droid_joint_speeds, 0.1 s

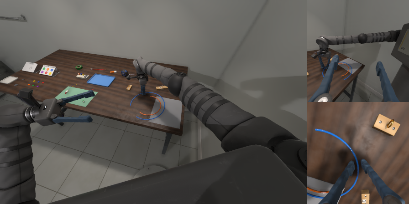R joints 75 -1 -83 27 -132 96 -95, 697 -74 814, 0 0 -100, 100 8 0, 22. L joints 8 32 12 118 -93 102 -83, 406 180 1083, 5 -100 -7, -100 -6 1, 124. Camera 94 -18 1421, 61 -15 -78, -23 -97 0

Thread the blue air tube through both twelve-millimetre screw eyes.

[-0.02, -0.07, 0.01, -0.16, 0.02, -0.06, -0.06, 1.00, 0.01, 0.00, -0.01, -0.01, 0.00, 0.00, 0.00, 0.00]
